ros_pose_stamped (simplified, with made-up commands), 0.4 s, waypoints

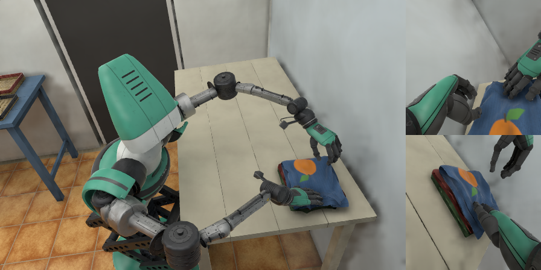R 642 29 818, 6 -1 -100, 69 72 4, 30, tips 56 104 74, 27 144 97, 4 154 101, -17 145 97, -40 123 85. L 727 183 940, 22 -16 -96, -78 56 -28, 27, tips 15 -26 124, 21 -68 125, 4 -68 125, -12 -68 122, -28 -71 109. Base. Camera 606 -648 1751, -29 71 -65, 95 29 -11
right_pose: {position: {x: 0.6415, y: 0.0293, z: 0.8181}, orientation: {x: 0.372, y: 0.928, z: 0.007, w: 0.030}}
right_gripper: {position: 0.0303}
right_thumb: {thumb_x: 0.0557, thumb_y: 0.1036, thumb_z: 0.0743}
right_index: {index_x: 0.0267, index_y: 0.1436, index_z: 0.0968}
right_middle: {middle_x: 0.0043, middle_y: 0.1541, middle_z: 0.1013}
right_ring: {ring_x: -0.0174, ring_y: 0.1448, ring_z: 0.0973}
right_little: {little_x: -0.0401, little_y: 0.1226, little_z: 0.0850}
left_pose: {position: {x: 0.7266, y: 0.1834, z: 0.9400}, orientation: {x: -0.453, y: 0.880, z: -0.126, w: 0.063}}
left_gripper: {position: 0.0271}
left_thumb: {thumb_x: 0.0152, thumb_y: -0.0257, thumb_z: 0.1241}
left_index: {index_x: 0.0210, index_y: -0.0678, index_z: 0.1250}
left_middle: {middle_x: 0.0038, middle_y: -0.0677, middle_z: 0.1250}
left_ring: {ring_x: -0.0124, ring_y: -0.0683, ring_z: 0.1218}
left_little: {little_x: -0.0278, little_y: -0.0705, little_z: 0.1090}
base: {forward: 0.0000, left: 0.0000, turn_left: 0.000}

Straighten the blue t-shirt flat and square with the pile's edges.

right_pose: {position: {x: 0.6417, y: 0.0291, z: 0.8176}, orientation: {x: 0.372, y: 0.928, z: 0.006, w: 0.029}}
right_gripper: {position: 0.0292}
right_thumb: {thumb_x: 0.0558, thumb_y: 0.1035, thumb_z: 0.0744}
right_index: {index_x: 0.0266, index_y: 0.1431, index_z: 0.0963}
right_middle: {middle_x: 0.0044, middle_y: 0.1522, middle_z: 0.1031}
right_ring: {ring_x: -0.0172, ring_y: 0.1446, ring_z: 0.0976}
right_little: {little_x: -0.0398, little_y: 0.1225, little_z: 0.0851}
left_pose: {position: {x: 0.6972, y: 0.2232, z: 0.9376}, orientation: {x: -0.354, y: 0.912, z: -0.199, w: 0.060}}
left_thumb: {thumb_x: 0.0153, thumb_y: -0.0257, thumb_z: 0.1242}
left_index: {index_x: 0.0209, index_y: -0.0679, index_z: 0.1250}
left_middle: {middle_x: 0.0038, middle_y: -0.0676, middle_z: 0.1250}
left_ring: {ring_x: -0.0124, ring_y: -0.0685, ring_z: 0.1218}
left_little: {little_x: -0.0277, little_y: -0.0704, little_z: 0.1091}
base: {forward: 0.0001, left: -0.0001, turn_left: 0.000}
